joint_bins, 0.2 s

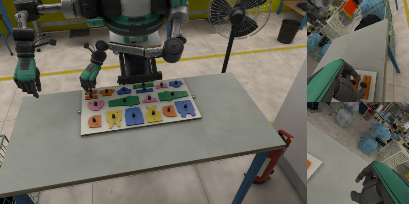R joints 110 101 -94 116 77 -60 23, 466 -450 175, 0 0 -100, 100 -8 0, 12, tips 15 27 124, 15 66 126, 6 43 74, -10 40 66, -21 39 59. L joints 70 -10 -92 97 30 -76 58, 298 -271 32, 0 1 -100, -65 76 0, 12, tips 15 -27 124, 15 -64 125, 6 -45 65, -10 -42 58, -22 -40 53. Torso joints 198. Base. Camera 1261 -135 783, -72 14 -68, 19 98 0

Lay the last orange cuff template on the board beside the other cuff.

128 128 128 128 128 128 128 33 128 128 128 128 128 128 128 128 128 128 128 128 128 128 128 131 136 135 140 132 119 128 34 128 128 128 128 128 128 128 128 130 128 128 131 127 128 128 128 128 128 128
